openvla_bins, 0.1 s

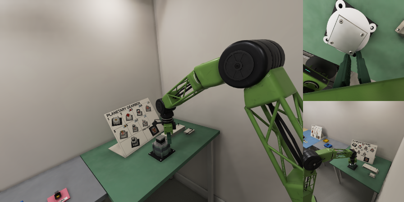R 109 253 867, 12 96 26, 5 -27 96, 15. Camera 548, -11 -96 -26

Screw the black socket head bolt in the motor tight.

127 127 132 128 128 128 34
